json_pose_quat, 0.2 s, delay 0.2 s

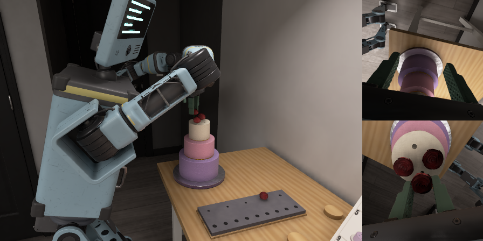R 414 58 1168, 0 0 -100, -73 -68 0, 30. L 403 287 1155, 0 -16 -99, 100 0 0, 70. Base. Camera 72 -913 1478, 27 91 -33, 96 -29 -1
{"right": {"position": [0.414, 0.058, 1.168], "rotation": [0.000, -0.917, 0.400, 0.001], "gripper": 0.030}, "left": {"position": [0.403, 0.287, 1.155], "rotation": [0.056, 0.703, 0.706, -0.057], "gripper": 0.070}, "base": [0.000, 0.000, 0.000]}

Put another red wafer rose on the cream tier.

{"right": {"position": [0.413, 0.058, 1.151], "rotation": [0.000, -0.916, 0.400, 0.001], "gripper": 0.028}}
